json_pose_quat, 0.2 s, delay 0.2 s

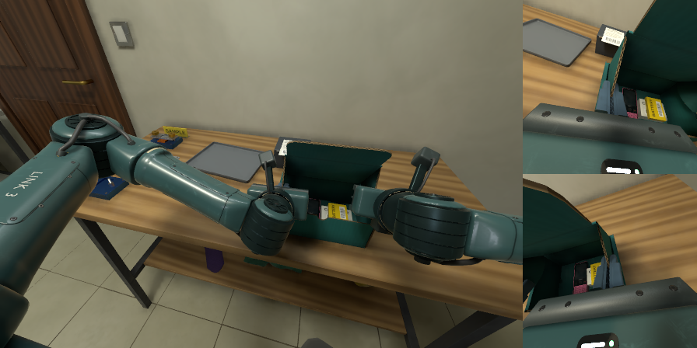R 486 -132 122, 85 -2 -53, -4 -100 -3, 2. L 490 56 106, 91 0 -41, 1 -100 3, 3. Base. Camera 115 20 414, 79 19 -58, 23 -97 0
{"right": {"position": [0.486, -0.132, 0.122], "rotation": [0.004, -0.873, 0.025, -0.486], "gripper": 0.002}, "left": {"position": [0.490, 0.056, 0.106], "rotation": [0.008, 0.839, 0.011, 0.544], "gripper": 0.003}, "base": [0.000, 0.000, 0.000]}

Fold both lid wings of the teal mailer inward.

{"right": {"position": [0.487, -0.130, 0.121], "rotation": [0.003, -0.873, 0.017, -0.488], "gripper": 0.024}, "left": {"position": [0.490, 0.052, 0.107], "rotation": [0.016, 0.838, 0.003, 0.546], "gripper": 0.004}}
